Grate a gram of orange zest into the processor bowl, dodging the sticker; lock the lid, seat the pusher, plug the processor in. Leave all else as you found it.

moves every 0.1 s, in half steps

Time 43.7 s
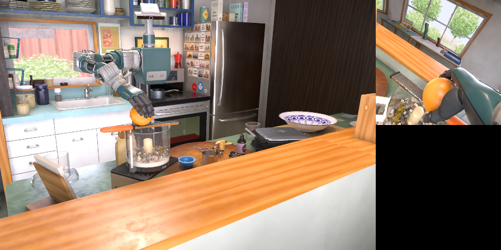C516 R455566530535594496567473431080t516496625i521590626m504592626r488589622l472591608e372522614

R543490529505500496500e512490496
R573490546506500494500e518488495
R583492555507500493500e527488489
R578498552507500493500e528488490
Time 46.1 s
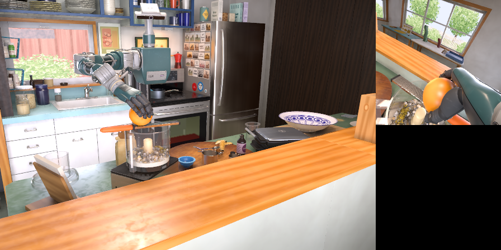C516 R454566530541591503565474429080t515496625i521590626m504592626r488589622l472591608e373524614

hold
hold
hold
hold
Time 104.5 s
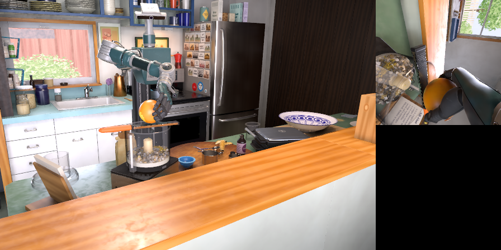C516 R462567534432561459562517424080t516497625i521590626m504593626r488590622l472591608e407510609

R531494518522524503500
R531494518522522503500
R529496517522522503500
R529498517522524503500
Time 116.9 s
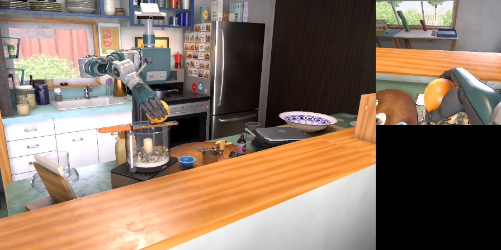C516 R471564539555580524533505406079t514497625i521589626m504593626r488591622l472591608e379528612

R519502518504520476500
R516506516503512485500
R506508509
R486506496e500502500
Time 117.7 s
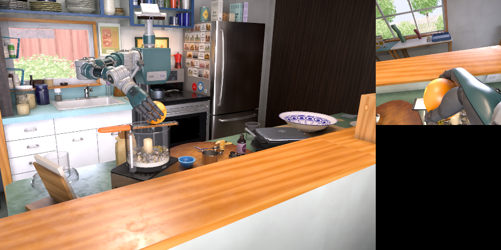C516 R468565536566572520525503403079t516497625i521589626m504593626r488590622l472591608e374531613

R449502476
R449502476
R452502478t496520502r502495500
R475496491497504498500
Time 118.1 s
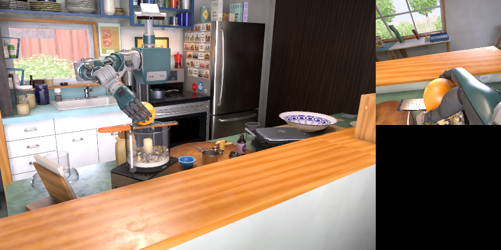C516 R456565529566572520525504403079t516497625i521589626m504593626r488590622l472591608e373532614

R504490508493508493500
R543490533491510492500
R571492549492510490500e493488503
R585494556492510490500
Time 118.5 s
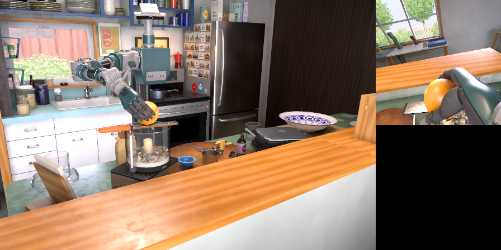C516 R463564533572569511518497402079t512496625i521588626m504593626r488591622l472591608e369531616

R580500553493508493500
R551508539496504495500
R518510517
R483506496t501520502i498489500m500493500r501495500
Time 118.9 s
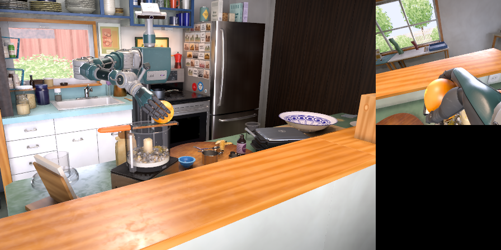C516 R475565540575566506514493401079t512496625i521588626m504593626r488591622l472591608e371530615

R462504485
R452504475
R448504473
R448504473
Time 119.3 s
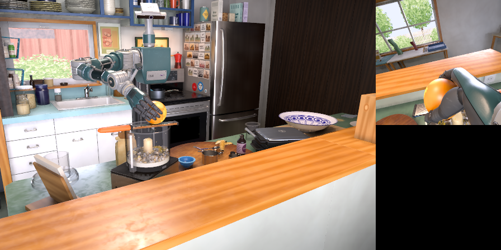C516 R466564535575566506514493401079t516497625i521589626m504593626r488591622l472591608e368531616

R447504475
R447504475
R451504477499502502500
R473498489497502501500
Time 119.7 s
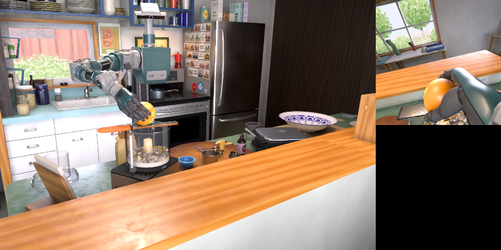C516 R456564529575566505514492401079t516497625i521589626m504593626r488591622l472591608e366533617

R503492507496500499500e497494501
R542492530495498497500e501488498
R572492548493498496500
R585494556492498497500t500524502i499483499m500487499l500497501
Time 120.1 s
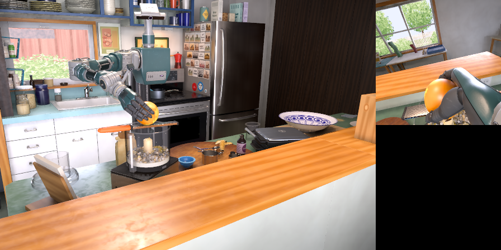C516 R463564533576565503514488402079t513497625i520589626m504593626r488591622l472591608e366531617

R580498556494498498500l500495501
R552506537497500498500
R518512517
R482508495
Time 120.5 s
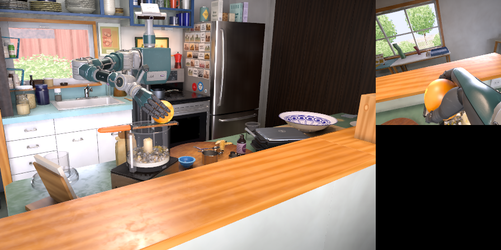C516 R475564540577563502515485402078t514497625i521588626m504592626r488591622l472586609e369531616

R461506483
R452506475
R450506474
R448506473
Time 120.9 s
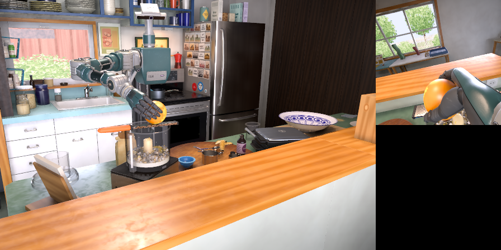C516 R466564535578563502515485402078t517496625i521587626m504591626r488590622l472586609e366532617

R447506475
R446506473
R449506476
R467506485e495502504
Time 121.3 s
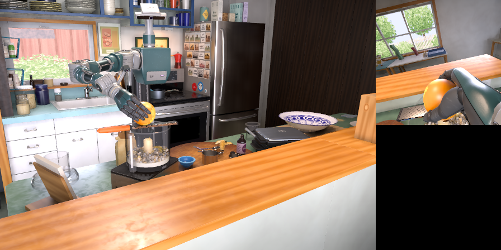C516 R457564530578563502515485402078t518496625i521587626m504591627r488589622l472586609e364535618

hold
Rt494525502i500485499m501490499r501496500
hold
hold
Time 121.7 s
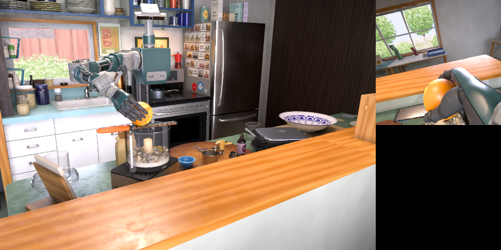C516 R454564529578563502515485402078t517496625i522587626m505591626r488590622l472586609e364534618

hold
hold
hold
hold
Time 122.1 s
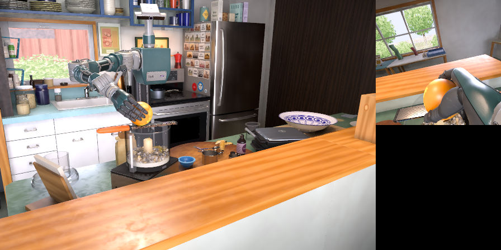C516 R454564529577563502515485402078t517496625i522587626m505591627r489590622l472586609e364534618

hold
hold
Rt494525502
hold
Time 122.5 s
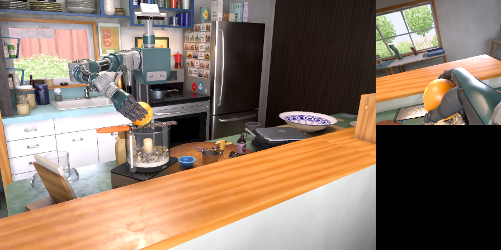C516 R454564529577563502515485402078t517496625i522587626m505591626r489590622l472586609e364533618

hold
hold
hold
hold
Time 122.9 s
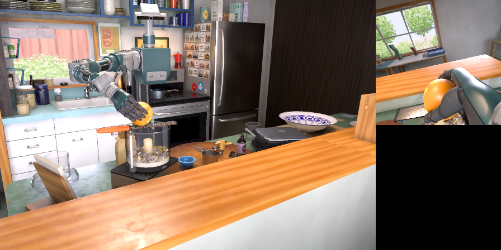C516 R454564529577563502515485402078t516496625i522587626m505591626r489590622l472586609e364533618

hold
hold
hold
hold
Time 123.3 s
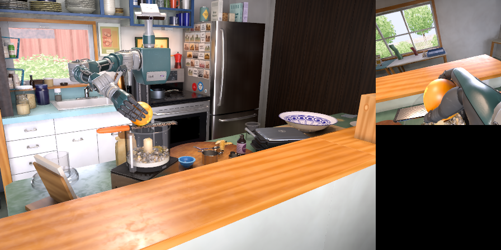C516 R454564529577563502515485402078t516496625i522587626m505591627r489590622l472586609e364533618

hold
hold
hold
R504500508487502506500
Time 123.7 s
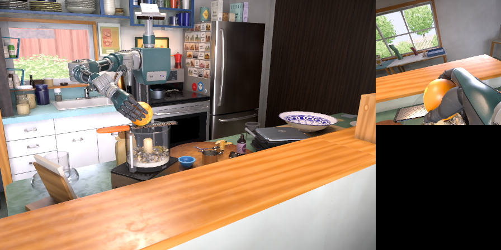C516 R454564529577563502515485402078t516496625i522587626m505591626r489590622l472586609e364533618

R513494513475504512500
R521494519475502512500
R529494524477500509500
R534496528480500508500
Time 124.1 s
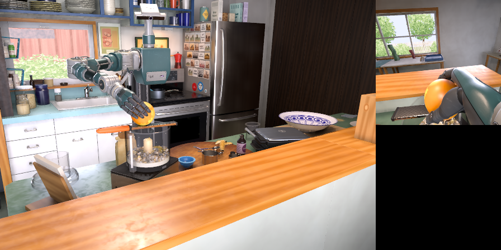C516 R458564530572569489515470406078t511496625i522587626m505591626r488591622l472587609e363529619

R538496530480500508500m500489499r501494500l500501500
R539496531477502509500
R539500531474502509500
R541500529472502510500
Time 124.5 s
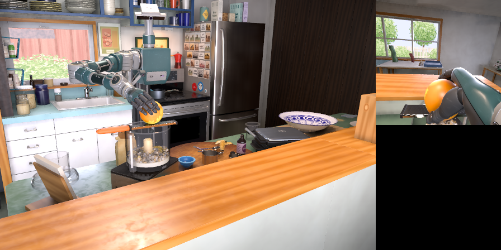C516 R466564535567571477516456412078t511496625i522587625m505591626r488591622l472588609e364536619

R543500529471502512500t502525503i498486500l501499500
R546502528470504513500
R537506524476504511500
R521510516
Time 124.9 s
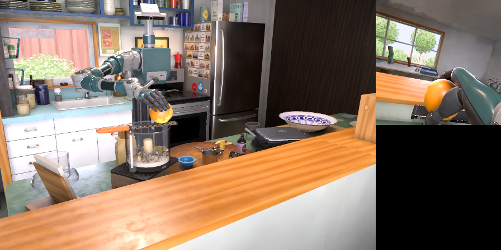C516 R475565539560570461518441422079t512495625i521587626m504591626r488591622l473587609e368547619

R496508502497500501500t502525503i499485499r500494500l499501500
R472506488
R457506478r500494500l500499500
R449506471
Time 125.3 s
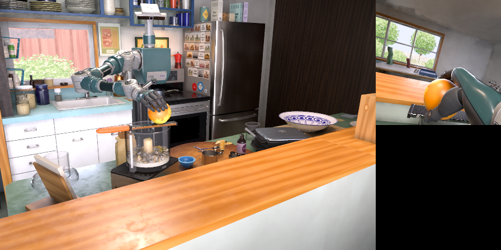C516 R471565538561569460518439423079t517496625i521588626m504592626r488590622l472587609e366546620

R449506471
R448506470
R447506472
R445506471
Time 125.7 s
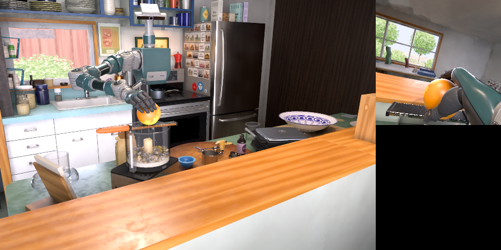C516 R460565531561569460518439423079t518497626i521588626m504592626r488590622l473586609e362543621

R460502481498500503500t495524502r501495500
R486496496497502505500
R524494518493502507500
R560494540493502507500e523516491
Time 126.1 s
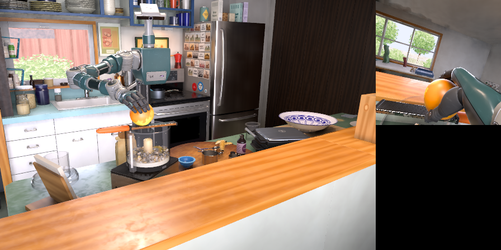C516 R457565529558570458519438424078t514496625i521588626m504592626r488591622l472586609e361543622

R583496553491500506500t498524502l500502500e535522487
R588498556491500506500e542524484
R567506544494500506500l500499500
R534508525
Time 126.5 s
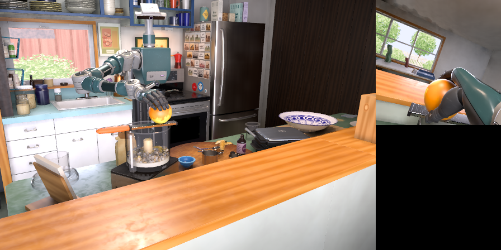C516 R474565539555570454522435427079t514496625i521587626m504592626r488591622l472588609e369548619

R498508503
R472506488500500500500
R457506478
R451506472
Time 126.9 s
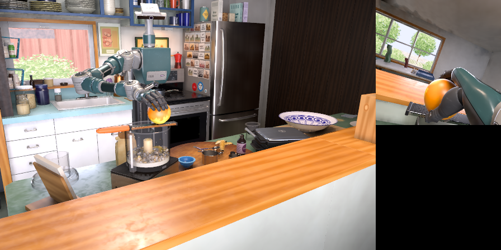C516 R472566538555569454522434428078t514497625i521588626m504592626r488591622l472587609e367548620

R449504471
R448504473
R447506472
R447506472
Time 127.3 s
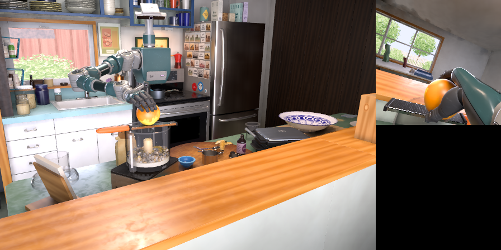C516 R462565532555569454522434428078t514497625i521588626m504592626r488591622l472586609e362545622

R458506477
R478506490
hold
hold
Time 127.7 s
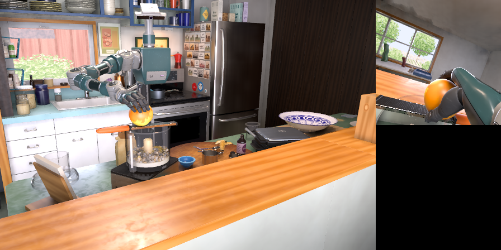C516 R455565528555569454522434428078t515497625i521588626m504592626r488591622l472586609e361544622

hold
hold
hold
hold
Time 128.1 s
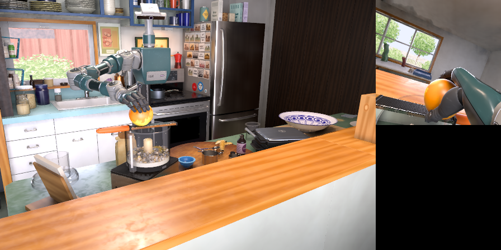C516 R455565528555569454522434428078t515497625i521588626m504592626r488591622l472586609e360544622

hold
hold
hold
hold
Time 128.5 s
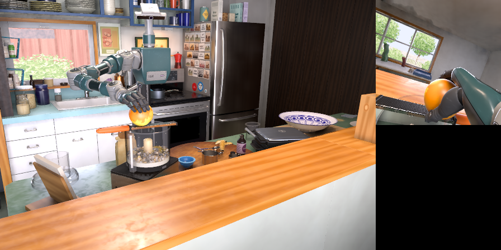C516 R455565528555569454522434428078t515497625i521588626m504592626r488591622l472586609e360544622

hold
hold
hold
hold
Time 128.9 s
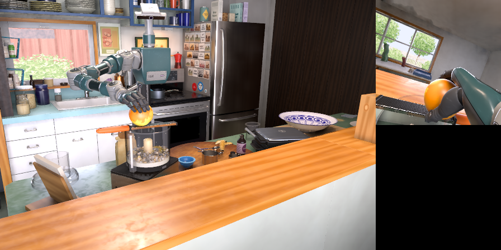C516 R455565528555569454522434428078t515497625i521588626m504592626r488591622l472586609e360544622

hold
hold
hold
Rt499524502r501494500
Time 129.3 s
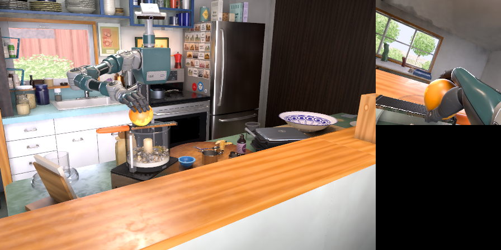C516 R455565528555569454522434428078t515497625i521588626m504592626r488591622l472586609e360544622

hold
hold
hold
hold
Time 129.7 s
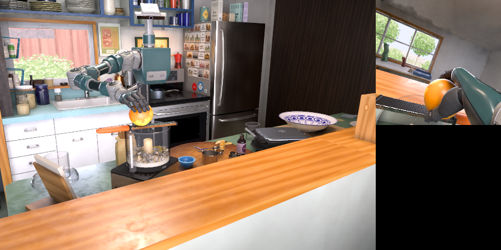C516 R455565528555569454522434428078t515497625i521588626m504592626r488591622l472586609e360544622

hold
hold
hold
hold
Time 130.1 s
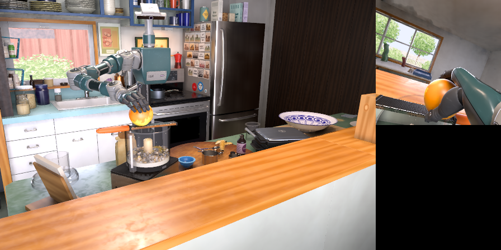C516 R455565528555569454522434428078t515497625i521588626m504592626r488591622l472586609e360544622

hold
hold
hold
hold
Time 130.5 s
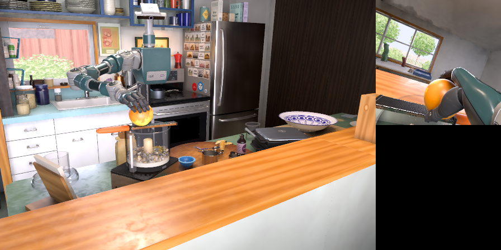C516 R455565528555569454522434428078t515497625i521588626m504592626r488591622l472586609e360544622

hold
hold
hold
hold
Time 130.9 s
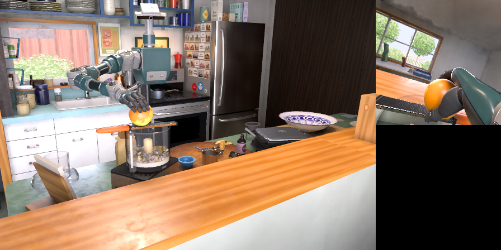C516 R455565528555569454522434428078t515497625i521588626m504592626r488591622l472586609e360544622

hold
hold
hold
hold
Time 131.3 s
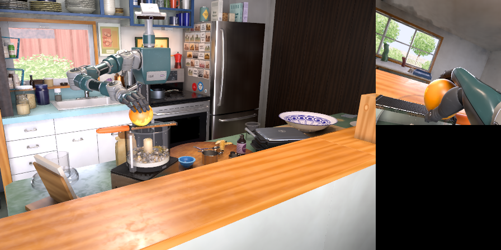C516 R455565528555569454522434428078t515497625i521588626m504592626r488591622l472586609e360544622

hold
hold
hold
hold
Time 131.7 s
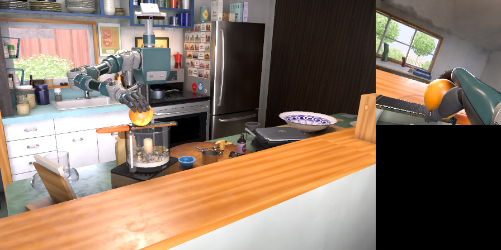C516 R455565528555569454522434428078t515497625i521588626m504592626r488591622l472586609e360544622

hold
hold
hold
hold
